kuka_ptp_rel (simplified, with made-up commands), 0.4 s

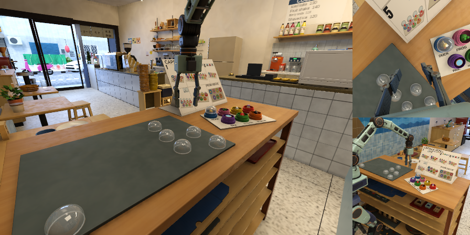R joints 6 42 -16 79 12 59 3, 590 -168 100, 1 -1 -100, -46 -89 0, 66. Torso joints 345. Base. Camera 135 304 272, 69 -63 -35, -67 -74 1

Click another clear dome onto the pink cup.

PTP_REL {A1 -4.71, A2 -0.56, A3 3.96, A4 0.38, A5 -3.35, A6 -0.32, A7 -6.23}
